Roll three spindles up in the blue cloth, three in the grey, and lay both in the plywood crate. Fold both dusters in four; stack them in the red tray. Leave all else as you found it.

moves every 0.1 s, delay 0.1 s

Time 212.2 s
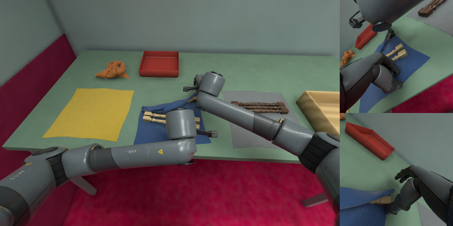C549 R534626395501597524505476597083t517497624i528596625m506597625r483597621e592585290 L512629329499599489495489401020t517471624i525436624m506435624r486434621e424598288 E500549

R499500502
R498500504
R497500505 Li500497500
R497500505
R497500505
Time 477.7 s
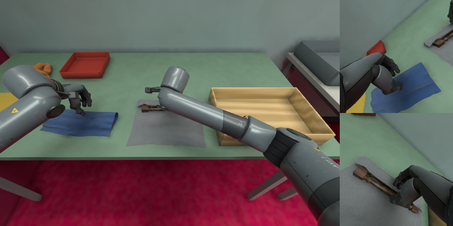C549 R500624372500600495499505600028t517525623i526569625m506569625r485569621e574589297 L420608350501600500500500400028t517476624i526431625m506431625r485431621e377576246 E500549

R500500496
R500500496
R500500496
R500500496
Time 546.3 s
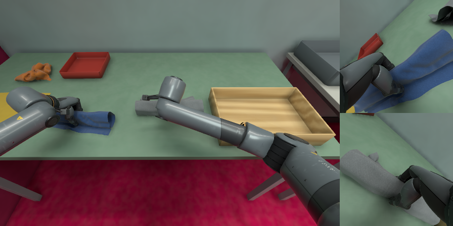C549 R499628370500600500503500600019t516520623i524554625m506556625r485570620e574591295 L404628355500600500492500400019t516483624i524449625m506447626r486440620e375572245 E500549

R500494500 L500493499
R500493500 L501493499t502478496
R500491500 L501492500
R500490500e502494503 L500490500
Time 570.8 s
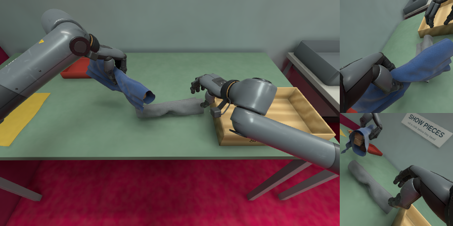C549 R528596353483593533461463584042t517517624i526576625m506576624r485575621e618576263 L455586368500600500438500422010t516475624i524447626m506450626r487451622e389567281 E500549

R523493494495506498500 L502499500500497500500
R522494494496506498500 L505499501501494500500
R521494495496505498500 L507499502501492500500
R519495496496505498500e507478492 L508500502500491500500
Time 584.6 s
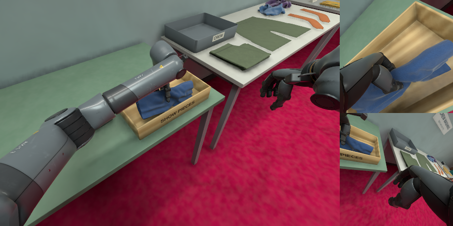C549 R579586339500600500500500600040t517518624i526575625m506575624r485575621e628547238 L494621379524592470557462427010t516475624i524447626m506450626r487451622e438579304 E500549

L497501503497500498500
L497501504498500498500
L497502504498500498500
L498502503498500498500
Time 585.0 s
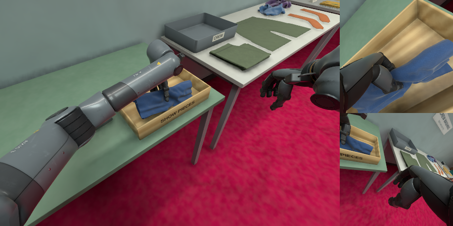C549 R579586339500600500500500600040t517518624i526575625m506575624r485575621e628547238 L493622380526590466556457429010t516475624i524447626m506450626r487451622e439578305 E500549

L498502502498500499500
L498502502499500499500
L498502502
L498502501
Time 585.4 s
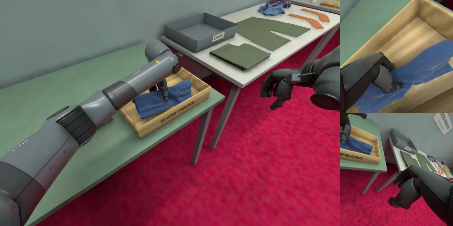C549 R579586339500600500500500600040t517518624i526575625m506575624r485575621e628547238 L492623381528589464555454430010t516475624i524447626m506450626r487450622e440578305 E500549

L499502501499500500500
L499502501
L499501501
hold
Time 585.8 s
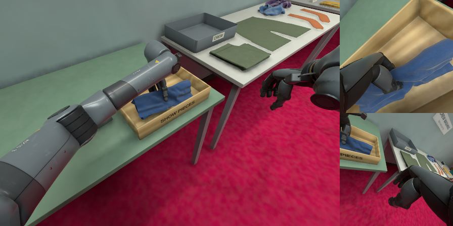C549 R579586339500600500500500600040t517518624i526575625m506575624r485575621e628547238 L492624382528589463554454430010t516475624i524448626m506450626r487450623e441577305 E500549

hold
L500500500
hold
hold
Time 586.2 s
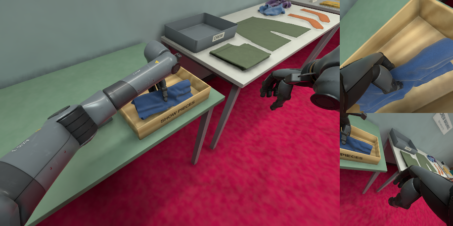C549 R579586339500600500500500600040t517518624i526575625m506575624r485575621e628547238 L492624382528589463555454430010t516475624i524448626m506450626r487450622e441577305 E500549

hold
L500499499t502481496i499510497m500504498r500501499
L501498497501499501500t501494499i500495501m500490501r499488501
L501498496503499502500t501513500i503473501m500471501r497469501
L499498499503500502500t502524499i503466500m500461500r496460499
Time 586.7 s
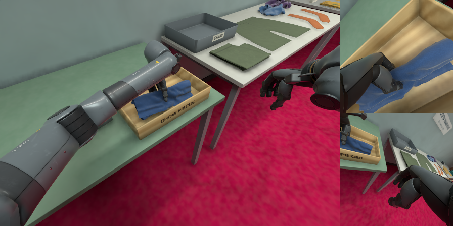C549 R579586339500600500500500600040t517518624i526575625m506575624r485575621e628547237 L492624381528589464555454430011t515475624i524446626m506448626r487447622e440578305 E500549

L497499502503500502500t501525499i503470498m500473499r497471497
L497500504503500503500t500514499i502481497m500484498
L497500504503500503500m500493498r499495499
L497500503503500502500i501494499
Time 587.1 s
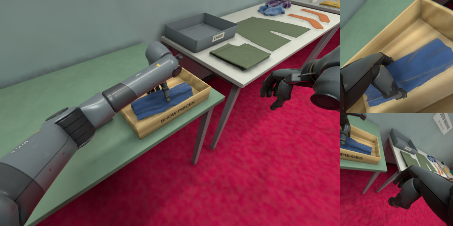C549 R579585339500600500500500600040t517518624i526575625m506575624r485575621e628547238 L491624382525592469557460428071t517498624i527411626m506411626r483408621e439578305 E500549

L497500503503500502500
L497500504503500502500i500501500
L497500504503500502500i500501500
L497500503503500502500i500501500
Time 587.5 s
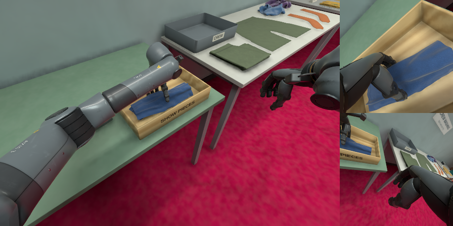C549 R579585339500600500500500600040t517518624i526575625m506575624r485575621e628547238 L490624384522594473558465426077t517500624i528406625m506407624r483406621e439578305 E500549

L497500503503500503500
L497499504503500503500
L497499504503500502500
L497500503503500502500
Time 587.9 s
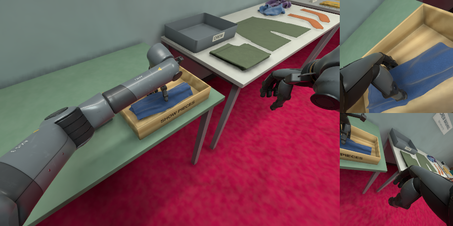C549 R579586339500600500500500600040t517518624i526575625m506575624r485575621e628547238 L488623386518596477559471425076t517500624i528407625m506407624r483406621e439578305 E500549

L497500503503500502500
L497499504503500502500
L497499504503500503500e497496501
L497499504503500503500
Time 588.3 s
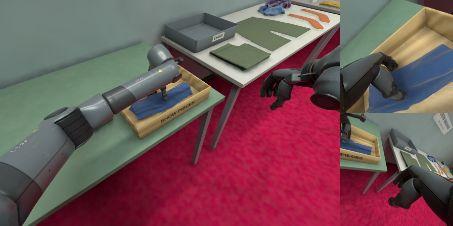C549 R579586339500600500500500600040t517518624i526575625m506575624r485575621e628547238 L487623387515597481560476424076t517500624i528407625m506407624r483406621e438578305 E500549

L497499504503500502500
L497499503502500501500
L497500503502500501500
L497501504
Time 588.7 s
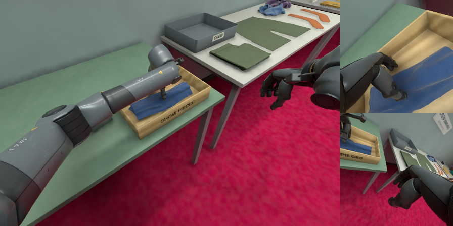C549 R579585339500600500500500600040t517518624i526575625m506575624r485575621e628547238 L485623389512598485561481423076t517500624i528407625m506407624r483406621e437577305 E500549

L497501503
hold
L499500501
hold
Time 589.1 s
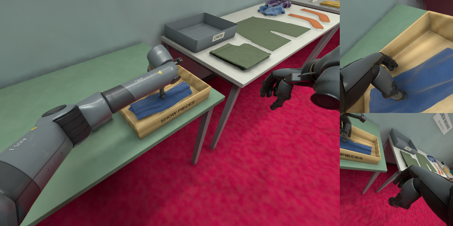C549 R579585339500600500500500600040t517518624i526575625m506575624r485575621e628547238 L484623390511598486561482422076t517500624i528407625m506407624r483406621e437577305 E500549

hold
hold
hold
hold
hold
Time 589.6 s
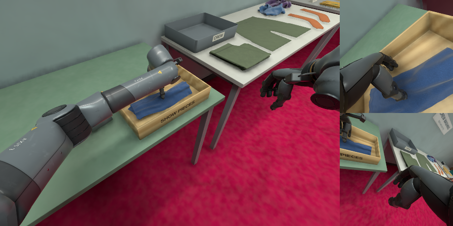C549 R579585339500600500500500600040t517518624i526575625m506575624r485575621e628547238 L484623391511598486561482422076t517500624i528407625m506407624r483406621e437577305 E500549

Lt500497500i500503500m500503500r500502500
L500500499499500500500t500492500i499509500m500509500r501508500
Lt500488500i499513500m500512500r501512500
L501500499498500499500t500488500i499506500m500506500r501511500
L501500499498500498500t500496500m500501500
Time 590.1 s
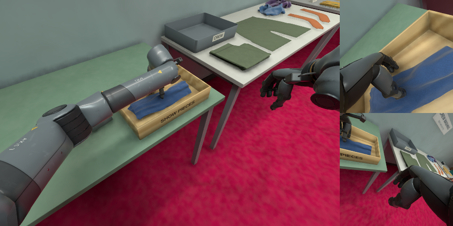C549 R579585339500600500500500600040t517518624i526575625m506575624r485575621e628547238 L484623390511598485561481423058t517492624i527417625m506417624r484416621e437577305 E500549

L501500499497500497500i500502500m500502500r500501500
L501500498497500497500i500501500m500501500r500502500
L502500498497500497500t501495500i500503500m500502500r500504500
L502500498496500498500t500498500m500502500r500501500
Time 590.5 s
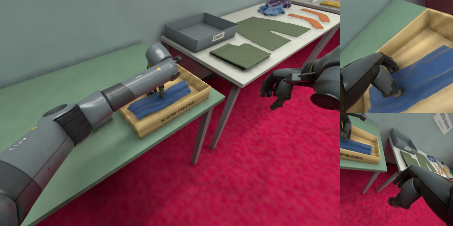C549 R579585339500600500500500600040t517518624i526575625m506575624r485575621e628547238 L485623389516597481560475424054t517489624i527419625m506418624r484420621e438576305 E500549

L502500498496500498500t500498500m500501500r500502500
L502500498497500497500t500493500i500505500m500503500r500504500
L501500498497500497500t501488499i499507500m500504500
L501500498497500497500t501488498i499507499m500505499r500504500
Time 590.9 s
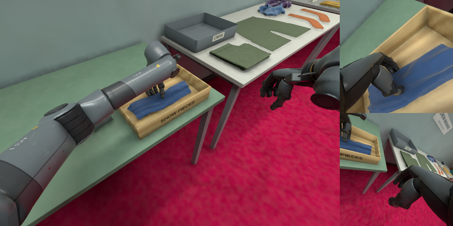C549 R579585339500600500500500600040t517518624i526575625m506575624r485575621e628547238 L486623388519595476559469425045t517483624i526423625m506421624r485424621e439576306 E500549

L502500497497500498500t500493499i500505499m500505499r500505500
L503500496498500499500t500498500i500503500m500504500r500505500
L504500496t500501500r500505500
L504500496499500499500t500502501r500504500
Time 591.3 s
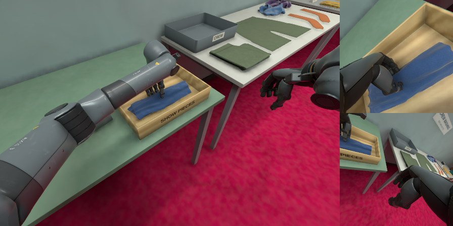C549 R579585339500600500500500600040t517518624i526575625m506575624r485575621e628547238 L487623387522594472558465426031t517475623i526429624m506427624r485429621e439576306 E500549

L504501495m500501500r500504500
L503501495m500501500
L503500495m500502500
L504500495r500502500
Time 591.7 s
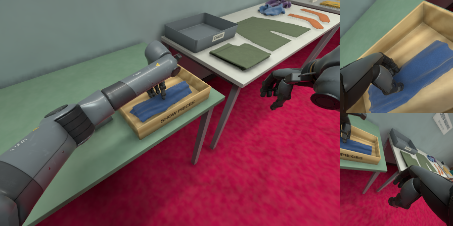C549 R579585339500600500500500600040t517518624i526575625m506575624r485575621e628547238 L489623385522593472558464427032t517477624i526429624m506428624r486433621e439577305 E500549

L504500495
L503500496i500501500
L503500496
L504500495
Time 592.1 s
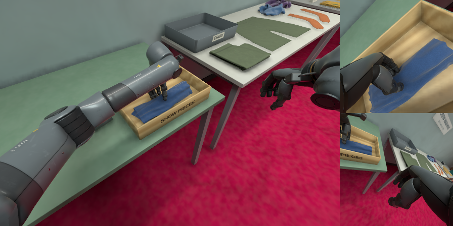C549 R579585339500600500500500600040t517518624i526575625m506575624r485575621e628547238 L490623383522593472558464427031t517477624i526430624m506429624r486435621e439578305 E500549

L504500495
L504500495
L504500495
L503500496
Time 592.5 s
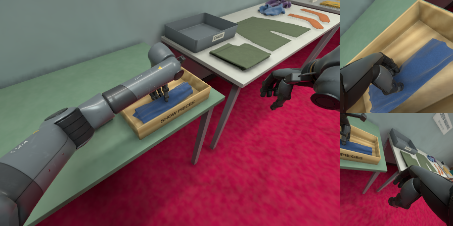C549 R579585339500600500500500600040t517518624i526575625m506575624r485575621e628547238 L492623381522593472558464427031t517477624i526430624m506429624r486435621e438579305 E500549

L503500496
L504501495
L504501495
L504500495
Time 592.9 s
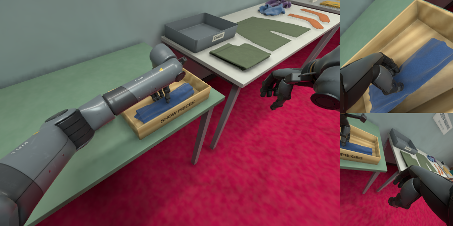C549 R579585339500600500500500600040t517518624i526575625m506575624r485575621e628547238 L494623379522593472558464427031t517477624i526430624m506429624r486435621e438580304 E500549

L504500495
L504500495
L503500495
L503500496
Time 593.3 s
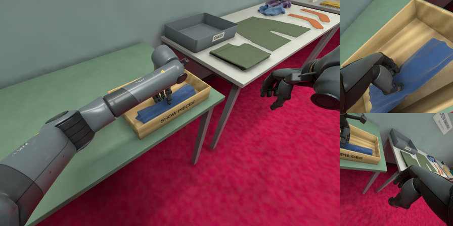C549 R579585339500600500500500600040t517518624i526575625m506575624r485575621e628547238 L495623377523593472558464427031t517477624i526430624m506429624r486435621e438581304 E500549

L502500497
L502500497
hold
hold
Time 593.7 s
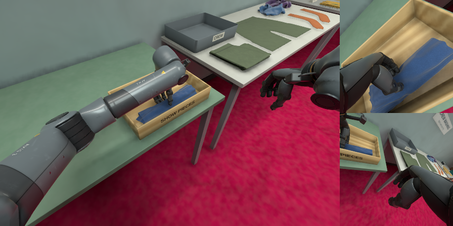C549 R579585339500600500500500600040t517518624i526575625m506575624r485575621e628547238 L496623376522593472558464427031t517477624i526430624m506429624r486435621e438581303 E500549

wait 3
L499499501t500502500i500498500m500498500r500496500
L498498503t500503500i500496500m500496500r499492500
L497496504501500501500t500504500i500495500r499491500
L496492504
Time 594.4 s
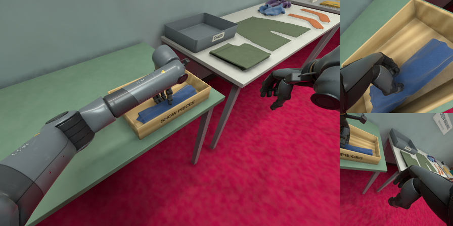C549 R579585339500600500500500600040t517518624i526575625m506575624r485575621e628547238 L496623377522593472558464427036t517479624i526427624m506427624r485429621e438581304 E500549

L496487504502500502500
L497481504505500504500
L497477503506500505500e496489504
L496474503507500506500
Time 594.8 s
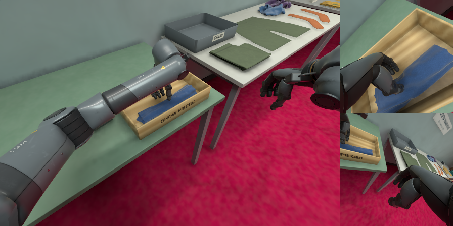C549 R579585339500600500500500600040t517518624i526575625m506575624r485575621e628547238 L494616378518596477559471425040t517481624i526425624m506425624r485425621e438579304 E500549

L495472502508500506500
L494472501509500507500
L492472501509500508500
L492475500508500507500
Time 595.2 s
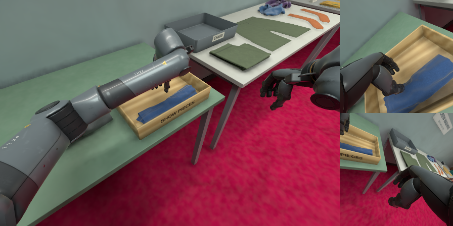C549 R579585339500600500500500600040t517518624i526575625m506575624r485575621e628547238 L491604380508599489561486422040t517481624i526425624m506425624r485425621e435574306 E500549

L492479500507500506500
L494485500506500504500
L497491500504500503500
hold
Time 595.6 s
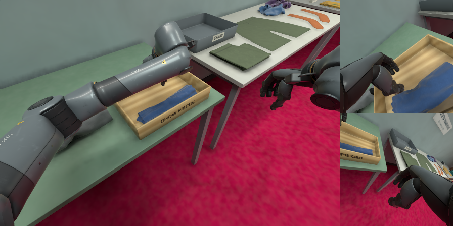C549 R579585339500600500500500600040t517518624i526575625m506575624r485575621e628547238 L488596380501600499562499421040t517481624i526425624m506425624r485425621e433571307 E500549

L500499500
hold
hold
R496500502t500495500i501506500m500506500r499506500 L497500499t500505500i500495500m500494500r499494500
R492500505500499500500t500490500i501510500m500510500r499510500 L493499498500501500500t500510500i501490500m500490500r499490500
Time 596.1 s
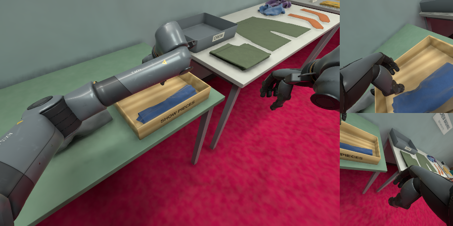C549 R579585339500600500500500600040t517518624i526575625m506575624r485575621e628547238 L488596380500600500562500421040t517481624i526425624m506425624r485425621e433571307 E500549

R487500509500498500500 L489499497
R484500511500498500500e495473515 L487499495500502500500m500495500
R484500513500498500500e498499521 L485500494500502500500
R478500517501497500500 L481500493500503500500e478501493
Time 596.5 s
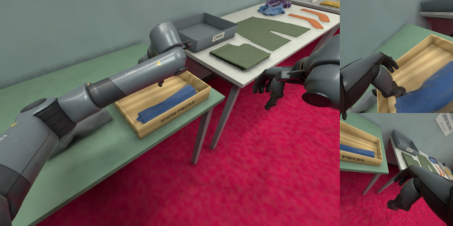C549 R574586342500600500498500600059t517509624i527584625m506584624r484585621e627538242 L484595379500600500560500420058t517491624i527415624m506416624r484416621e428572305 E500549

R470501522500496501500 L476498492499503500500e474501491
R465501524500495500500 L472498491499503500500e472503488
R465501524500495499500 L471499490500504500500e472503487
R466500523501495500500 L472499489500504500500e473502486
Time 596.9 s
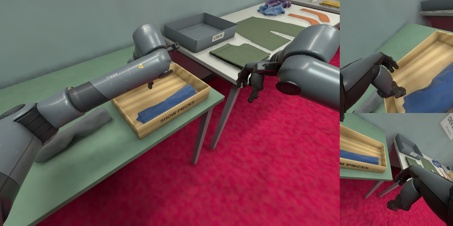C549 R562586351500600499492501600060t517509624i527585625m506585624r484585621e624554260 L474595375500600500557500418059t517491624i527415624m506415624r484415621e417573301 E500549

R466500523501495500500 L473498489499503500500e474501485
R467501521501496500500 L474498490499503500500
R466503519500496500500 L475499490500504500500
R464503515500496500500 L477500489500503500500
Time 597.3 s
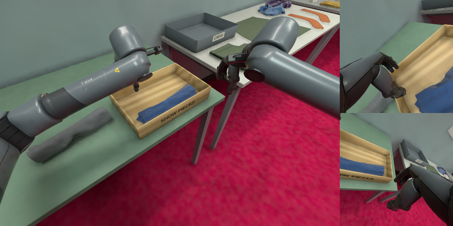C549 R548586361500600500485500599060t517509624i527585625m506585624r484585621e615562277 L462594371500600500552500415059t517491624i527415624m506415624r484415621e406573295 E500549

R463504511501496500500 L479500489500503500500
R462505508501496501500 L482500488500503500500
R461506506501496501500 L484501488500503500500
R461506505501496500500 L484502488
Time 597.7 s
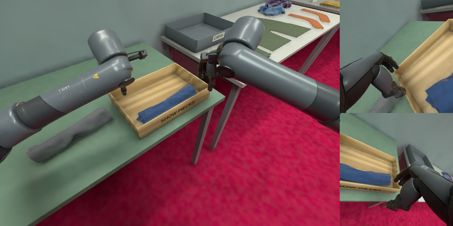C549 R532588367500600499479501598060t517509624i527585625m506585624r484585621e605566288 L453594366500600500548500412059t517491624i527415624m506415624r484415621e397574287 E500549

R461506504500496500500 L483502488499502500500
R460506504500496500500 L484501488499503500500
R460507504501496500500e474501516 L484501488500503500500e484494482
R461506504501496501500e474500515 L484501488500502500500
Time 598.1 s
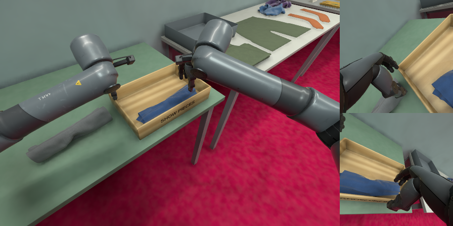C549 R514591369501600499473501596060t517509624i527585625m506585624r484585621e594568297 L446595360500600499544499410059t517491624i527415624m506415624r484415621e391574280 E500549

R461506504500496501500e473501514 L484502488500502500500
R461507504500496500500 L484502488500503500500
R461506505501496500500 L484501488500503500500
R465505504501496501500 L486501489500502500500
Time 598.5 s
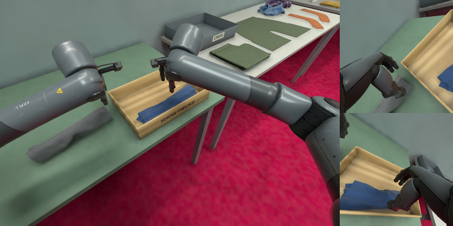C549 R497594371501600499467501595060t517509624i527585625m506585624r484585621e581568304 L438596355500600500541500409059t517491624i527415624m506415624r484415621e384572271 E500549

R470505503500497501500 L488501491500502500500
R480503502500498500500 L492501494
R488502501 L495500496
R495501501 L498500498
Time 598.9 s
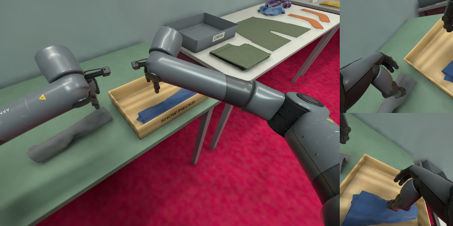C549 R484596373500600499463501593060t517509624i527585625m506585624r484585621e571568307 L433596351501600500538500407059t517491624i527415624m506415624r484415621e380570264 E500549

hold
hold
hold
B500500501
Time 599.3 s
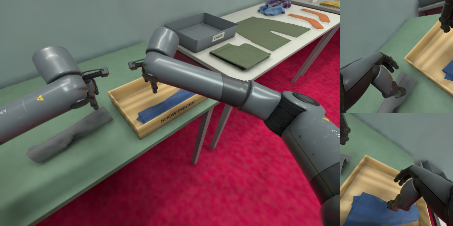C549 R482597373500600500463500593060t517509624i527585625m506585624r484585621e569568307 L433596351501600500538500408059t517491624i527415624m506415624r484415621e379569263 E500549

B500500509
B500500524
R498499499500499500500 L499500499 B500500542
L497500499 B500500556
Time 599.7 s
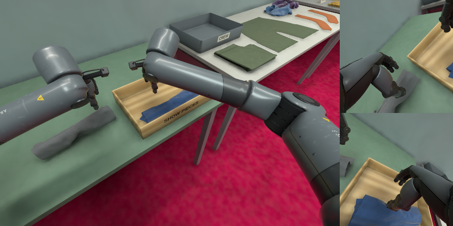C549 R482597373500600500463500593060t517509624i527585625m506585624r484585621e570568306 L433596351500600500538500408059t517491624i527415624m506415624r484415621e380569265 E500549

R497500499 L497500499500500500500 B500500564
R498500500 L498500499 B500500568
B500500567
B500500562
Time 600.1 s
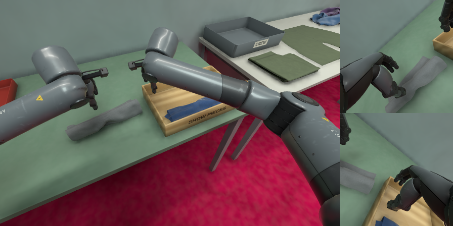C549 R482597373500600500462500593060t517509624i527585625m506585624r484585621e572568305 L432597351500600500538500408059t517491624i527415624m506415624r484415621e381569266 E500549

B500500552
B500500539
R502500500 L502500500 B500500522
R503500500
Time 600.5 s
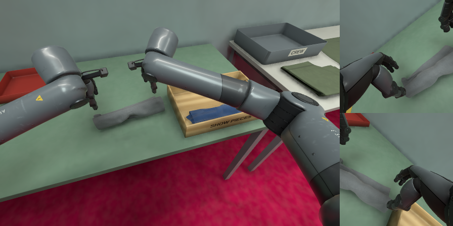C549 R482596373500600500462501593060t517509624i527585625m506585624r484585621e570568307 L432597351500600500538500408059t517491624i527415624m506415624r484415621e380569264 E500549

R504500500 L503499501
hold
hold
hold
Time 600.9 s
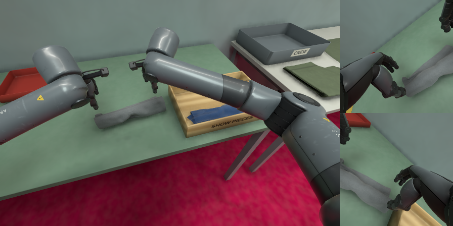C549 R482597373500600500462500593060t517509624i527585625m506585624r484585621e569568307 L433596351500600500538500408059t517491624i527415624m506415624r484415621e379569263 E500549

hold
hold
R501502499t500499500i500501500m500502500r500501500 L501502499t500501500i500499500m500499500r500499500
R501505499t500493500i501507500m500507500r499507500 L501505498t500507500i501494500m500493500r499493500
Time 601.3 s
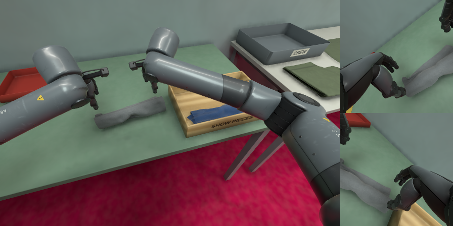C549 R482597373500600500462500593060t517509624i527585625m506585624r484585621e569569307 L433596351500600500538500408059t517491624i527415624m506415624r484415621e379569263 E500549

R501510498500499500500t500490500i501510500m500510500r499510500 L502511497500499500500t500510500i501490500m500490500r499490500
R501515496 L504515496
R502519495500499500500 L505519495500499500500
R503521495500499500500 L504521495
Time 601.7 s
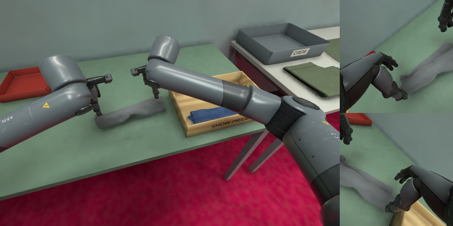C549 R483602372500600500461500592079t517499624i528594625m506594624r483595621e571571306 L434602349500600500539500408078t517500624i528406624m506406624r483406621e380571263 E500549

R502521496500499500500 L504521495500499500500
R502519497500499501500 L504519496
R502517497 L503517497500499500500
R501516498 L501516498
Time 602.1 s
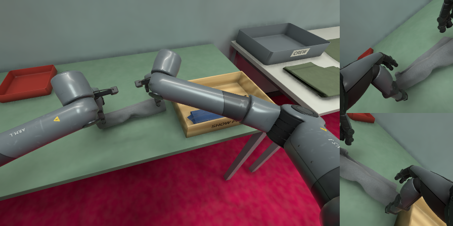C549 R484611370500600499460500592080t516498624i528595625m506595624r483595621e573575304 L436611348500600500540500408080t517501624i528405624m506405624r483405621e380575261 E500549

R500514499 L500514498
R500513499 L500513499
R500511499 L500512499
R500510499 L500510499
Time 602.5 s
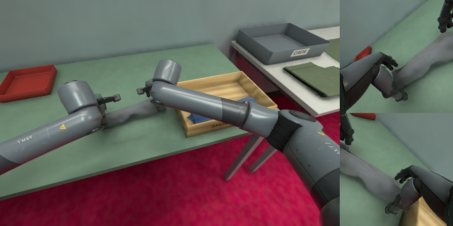C549 R484617369500600500460500592080t516498624i528595625m506595624r483595621e573578303 L436617347500600500541500409080t517501624i528405624m506405624r483405621e381577260 E500549

R500507499 L500506500
R500504499 L500504500
hold
hold
